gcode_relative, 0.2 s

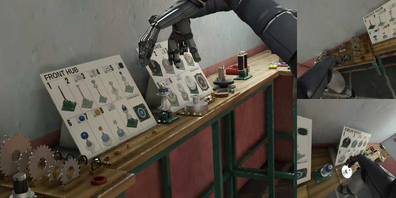R 512 -332 1073, 1 0 -100, 26 -97 0, 63, tips 15 8 124, 24 86 125, 7 86 125, -10 41 64, -22 39 58. L 465 352 1190, 0 0 -100, -100 0 0, 96, tips 15 12 123, 21 -106 124, 4 -106 125, -13 -107 122, -28 -104 102. Base. Camera 362 1483 1353, 14 -97 -22, -99 -13 -7

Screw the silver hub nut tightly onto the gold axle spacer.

T1 G91 G1 X-10.9 Y2.9 Z10.0 A-0.2 B0.1 C3.8 S63.3
T1 M100 (little) 0.0 -0.2 1.2
